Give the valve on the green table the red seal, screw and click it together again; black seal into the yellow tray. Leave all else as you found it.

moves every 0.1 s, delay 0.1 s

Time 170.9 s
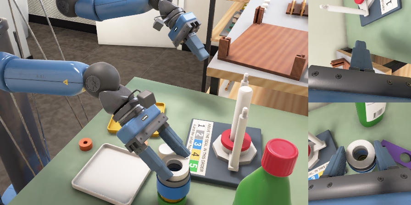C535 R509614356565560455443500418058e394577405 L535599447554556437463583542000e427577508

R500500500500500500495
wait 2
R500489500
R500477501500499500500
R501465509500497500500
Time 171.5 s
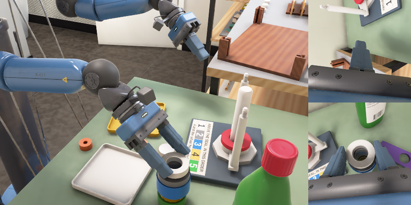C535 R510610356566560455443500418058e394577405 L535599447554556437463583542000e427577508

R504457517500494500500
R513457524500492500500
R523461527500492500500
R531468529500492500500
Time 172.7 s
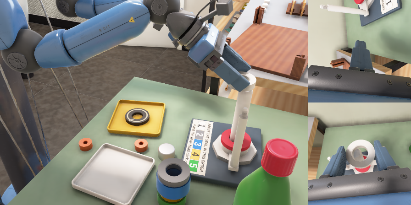C535 R550583390577561479473500404058e428571404 L535599447554556437463583542000e427577508

hold
hold
R498499499500500500500
R499500499
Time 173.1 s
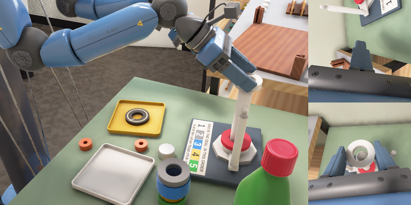C535 R551584391577560480475500403058e429571404 L535599447554556437463583542000e427577508

R499504499
R499508499
R499511499
R499514499
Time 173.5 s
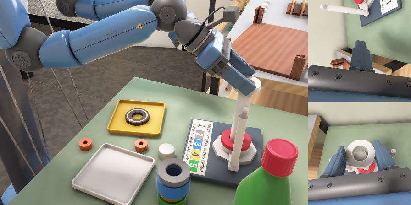C535 R551586391577560480475500403058e428571404 L535599447554556437463583542000e427577508

R499522499
R499529500
R499535500
R499538499
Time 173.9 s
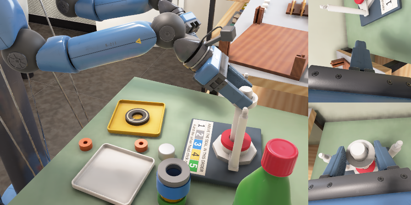C535 R551597391577560480475500403058e426572404 L535599447554556437463583542000e427577508

R499539499
R499538499
R499536500
R499532500
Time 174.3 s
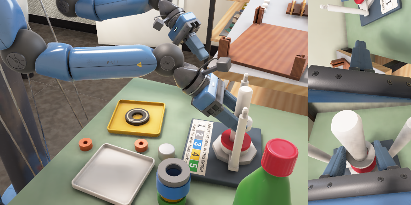C535 R551614390577560480475500403058e426572404 L535599447554556437463583542000e427577508

R499524499
R499515499500500501511
R499507499
hold
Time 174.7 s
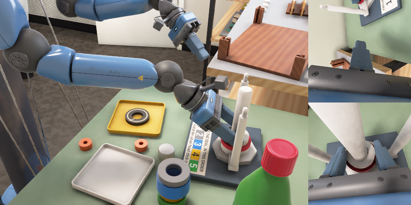C535 R551624390577560480475500403058e427571404 L535599447554556437463583542000e427577508

hold
hold
hold
hold
hold
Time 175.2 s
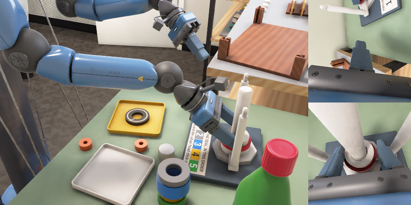C535 R551624390577561480475500403069e427571404 L535599447554556437463583542000e427577508

hold
R500499501
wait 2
R500499500
hold
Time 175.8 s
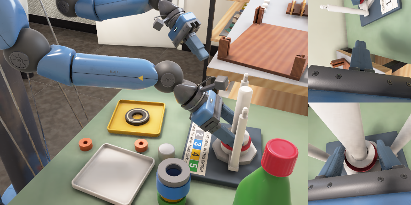C535 R551624391577561480475500403069e427571404 L535599447554556437463583542000e427577508

R496499501
R477494506
R459488509500501500511
R457479500500504499500
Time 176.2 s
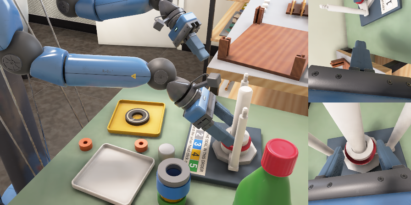C535 R541621393577561479474500403069e417574405 L535600447554556437463583542000e427577508

R463473487500508499500
R467476475500509500500
R469481468500509500500
R469486463500510500500
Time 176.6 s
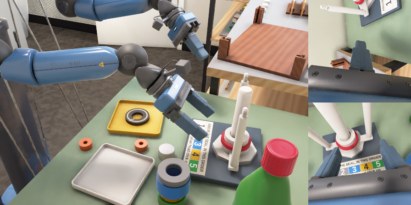C535 R526611383574560470463500407080e403576404 L535599447554556437463583542000e427577508

R469488461500510500500
R470490461500510500500
R470494461499510500500
R473500464499509500500
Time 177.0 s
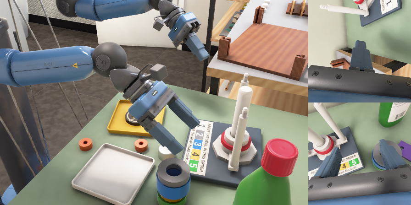C535 R513607366569560460449500414080e394577405 L535599447554556437463583542000e427577508

R479504470500507500500
R489503483500504500500
R496502495
hold
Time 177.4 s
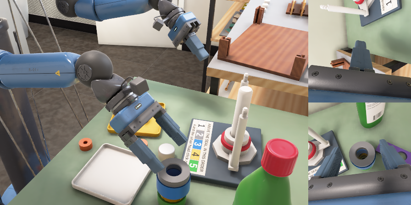C535 R507608357566560455444500417080e391576406 L535599447554556437463583542000e427577508

hold
R505509497
R510518494500501500500
R508521495
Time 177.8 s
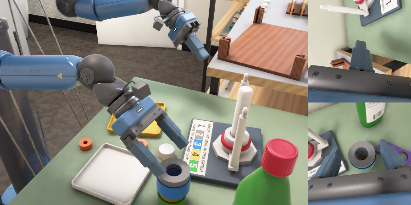C535 R509612356566560455443500418080e394577406 L535599447554556437463583542000e427577508

R503519498
R500512500
R499503501
hold
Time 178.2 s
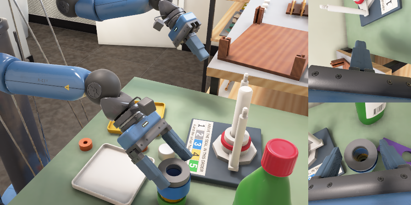C535 R510618356566560455443500418080e395577405 L535599447554556437463583542000e427577508

R499499500500500500482
R500500500
hold
hold
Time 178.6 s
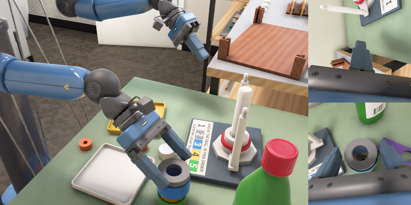C535 R509617356566560455443500418067e394577405 L535599447554556437463583542000e427577508

hold
hold
R500499500500500500494
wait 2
R500489500
R500476502500499500500
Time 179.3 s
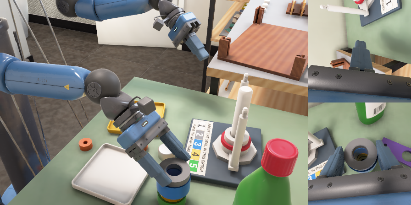C535 R510617356565560455443500418066e395577405 L535599447554556437463583542000e427577508

R500464509500496500500
R503455518500494500500
R512454524500493500500
R523457527500492500500
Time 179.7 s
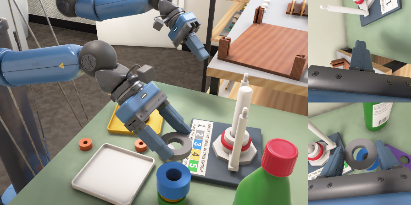C535 R512598363569560460450500414066e395577405 L535599447554556437463583542000e427577508

R532464528500492500500
R537470529500492500500
R541476530500492500500
R543480530500492500500
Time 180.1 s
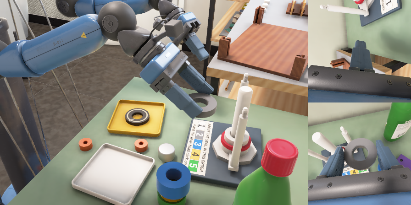C535 R528584376573561468460499408066e410576403 L535599447554556437463583542000e427577508

R545486530500492500500
R545493528500492499500
R540504524501493499500
R532513519501494500500
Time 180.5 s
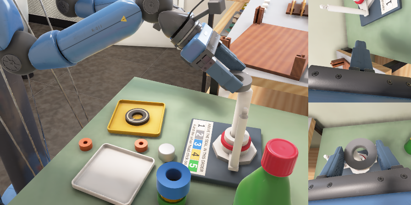C535 R547581388576561477471500404066e426572404 L535599447554556437463583542000e427577508

R517510510500496500500
R504503502
hold
R498499500500500499500
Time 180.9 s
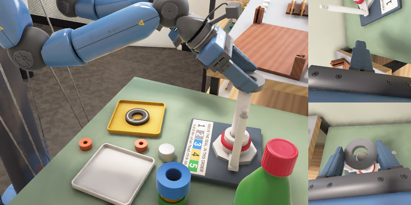C535 R552584391577561480475500403066e430570404 L535599447554556437463583542000e427577508

R499500500
hold
hold
R500504499
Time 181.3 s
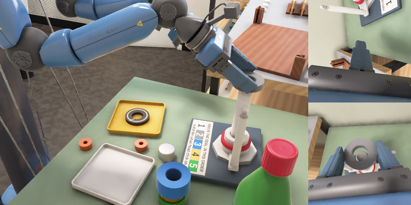C535 R552584391577560480475500403066e429571404 L535599447554556437463583542000e427577508

R499508499
R499511499
R499514500
R499520500
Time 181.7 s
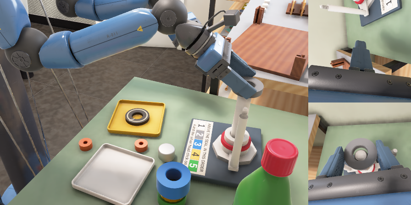C535 R551589391577560480475500403066e428571404 L535599447554556437463583542000e427577508

R500527500
R500531500
R500533500
R500534500
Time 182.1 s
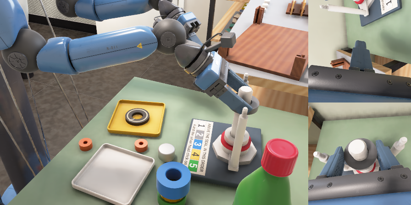C535 R551603391577560480475500403066e426572404 L535599447554556437463583542000e427577508

R500533500
R500531499
R500528499
R500521500
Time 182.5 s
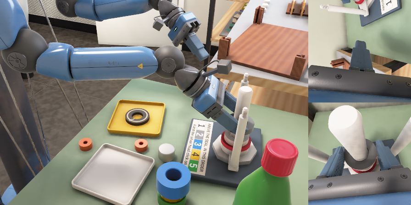C535 R551617390577560480475500403066e427571404 L535599447554556437463583542000e427577508

R500513500500500500511
R500506500
hold
R499501500500500501500
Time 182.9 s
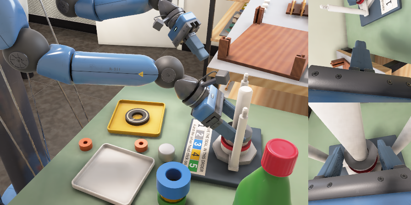C535 R551620390578560480475500403077e427571404 L535599447554556437463583542000e427577508

hold
hold
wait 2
R478494506
R457488509500501500508
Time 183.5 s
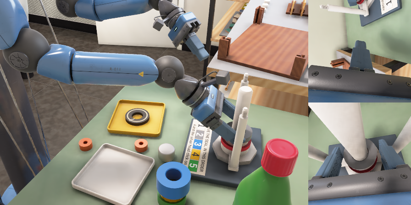C535 R550620391577560480475500403077e423573404 L535599447554556437463583542000e427577508

R453485499500503500500
R459483485500505499500
R464486473500507499500
R468490466500508500500
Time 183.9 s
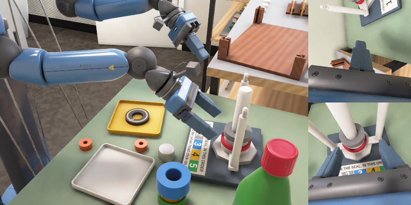C535 R531613388576560476469500405085e405576404 L534599447554556437463583542000e427577508

R469493463500507500500
R470495463500507500500
R470496463499508500500
R470497463499508500500
